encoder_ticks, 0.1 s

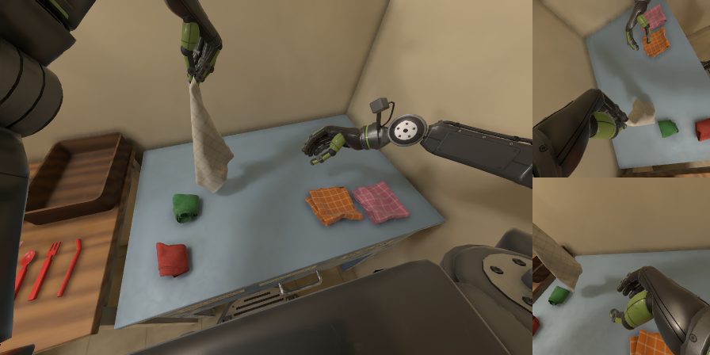R joints 67 88 -76 120 112 -31 35, 422 -241 1002, -7 77 -64, 100 1 -9, 36, tips 15 22 124, 21 72 125, 4 73 125, -12 72 122, -27 74 109. L joints 113 -1 -81 38 104 -105 -29, 528 20 1196, -14 45 -88, -25 85 47, 0, tips 12 -45 123, 22 -48 125, 3 -50 127, -13 -47 122, -27 -49 109. Torso joints 415. Base. Head -15 52. Camera 95 -22 1377, 59 -16 -79, -26 -97 0
2814,3048,1179,3408,3324,1696,2441,36,15,22,124,21,72,125,4,73,125,-12,72,122,-27,74,109,3336,2037,1122,2482,3228,848,1714,0,12,-45,123,22,-48,125,3,-50,127,-13,-47,122,-27,-49,109,415,0,0,2048,1876,2641

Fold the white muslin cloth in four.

2814,3048,1179,3408,3324,1696,2441,36,15,22,124,21,72,125,4,73,125,-12,72,121,-27,74,109,3364,2026,1067,2484,3300,859,1661,0,22,-86,98,18,-23,111,6,-34,118,-13,-48,122,-27,-49,109,415,0,0,2048,1876,2641
